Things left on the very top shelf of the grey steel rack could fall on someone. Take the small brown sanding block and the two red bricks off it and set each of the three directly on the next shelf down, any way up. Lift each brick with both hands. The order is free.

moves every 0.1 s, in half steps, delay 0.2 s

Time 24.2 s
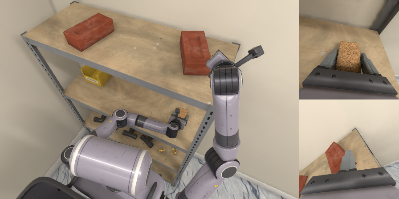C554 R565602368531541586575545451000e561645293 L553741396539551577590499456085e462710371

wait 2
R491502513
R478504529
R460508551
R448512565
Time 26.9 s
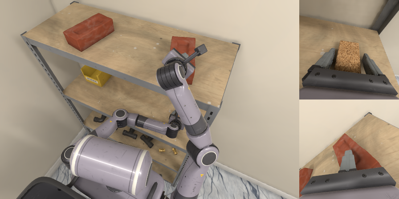C554 R532608376532541586575544451000e546644301 L553741396539551577590498455086e462710372

R458518472492498503500
R476506481496498503500
R486494484499498502500
R488482480499498502500
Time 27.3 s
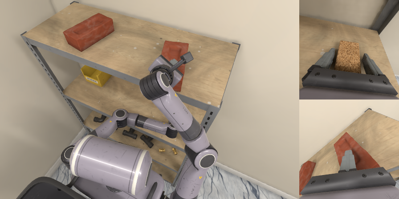C554 R523608369532541585575544451000e544642299 L553741396539551577589498455086e462711372

R493474478
R498482487
R499494497
hold
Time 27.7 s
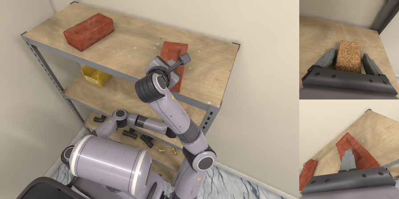C554 R521605365532541586575544451000e542640297 L553741396539551577590498456086e462711372

hold
R502500501502500501500 L494482490
R505498503504500500500 L487460477500500500460
R510496503508498497500 L476432465500502496460
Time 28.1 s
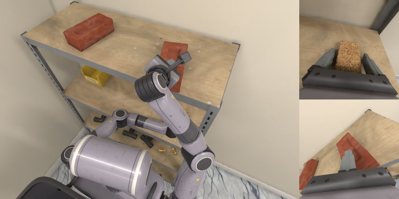C554 R520604365531541586575544451000e541640297 L553741396539551577590499456086e462710372

R514496503511496497500 L466418457499504488460
R518496505515496497500 L454410458497508480500
R523494508520494497500 L448410462496512473460
R527494509522492496500 L444408464493514469460
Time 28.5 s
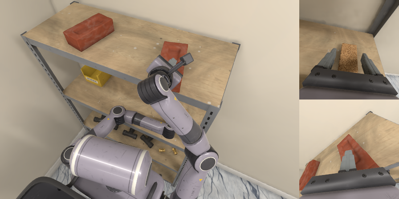C554 R522604365531536588576546454000e545641297 L548729389542549576589495454062e459705375

R531492509525490495500 L445408462492514469460
R533494506522488496500 L445408462491514470460
R535498502522486498500 L443408462490514472500
R536502501519484499500 L443406462489514474484
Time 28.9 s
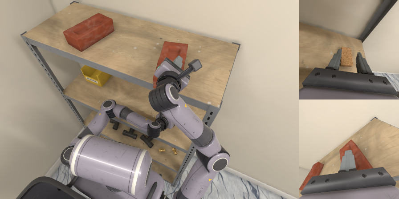C554 R527602367526521594580550466000e556646298 L537710381559542569581475447046e446701382

R537504499516482499500 L445406462489512478500
R535506498511480501500 L447406463489510483500
R533508497506478505500 L448406462489508486500
R529510497501476507500 L445406462490508488500
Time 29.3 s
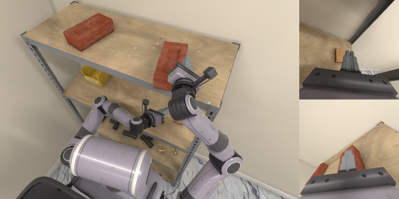C554 R535602367516508598583552483000e569654297 L525690373572535560569457442000e437698386

R525510495498476508500 L447406463491506491500
R519510494494476508500 L446406465492506494500e475432492
R514510494490478511500 L449406464491506495500e462418487
R508510497487480511500 L449404469491504495500e449410480
